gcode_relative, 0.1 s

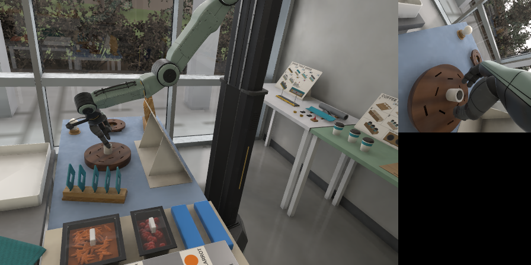R 535 -143 857, -40 16 -90, -16 -98 -11, 68, tips 19 12 148, 31 100 150, 8 99 150, -14 48 79. Base. Camera 815 974 1486, -52 -73 -44, -84 53 11

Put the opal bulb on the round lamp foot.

G91 G1 X0.3 Y-2.8 Z6.0 A1.1 B-0.3 C1.4 S68.0
